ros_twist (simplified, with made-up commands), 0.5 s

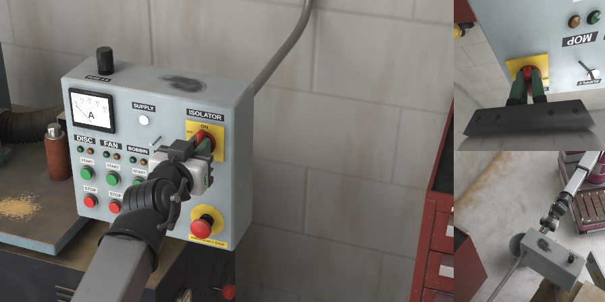R 801 -727 1093, 70 -71 -2, 71 70 0, 12. Camera -248 -317 1751, 79 -35 -51, -41 -91 0

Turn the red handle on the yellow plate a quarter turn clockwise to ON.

twist: {linear: {x: 0.003, y: 0.003, z: -0.007}, angular: {x: 0.00, y: 0.05, z: 0.02}}
gripper: {position: 0.038}
